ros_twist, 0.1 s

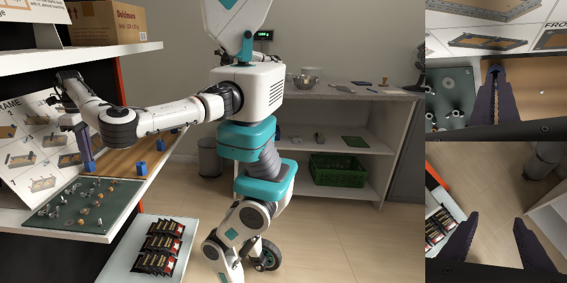R 374 -354 132, 41 -20 -89, -44 -90 0, 58. L 439 460 51, 1 0 -100, 45 -89 0, 6. Base. Camera -311 896 435, 46 -79 -40, -87 -50 -1

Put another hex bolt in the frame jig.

right_twist: {linear: {x: 0.000, y: 0.000, z: 0.000}, angular: {x: 0.00, y: 0.00, z: 0.00}}
right_gripper: {position: 0.058}
left_twist: {linear: {x: 0.000, y: 0.000, z: 0.000}, angular: {x: 0.00, y: 0.00, z: 0.00}}
left_gripper: {position: 0.024}
cmd_vel: {linear: {x: 0.000, y: 0.000}, angular: {z: 0.00}}
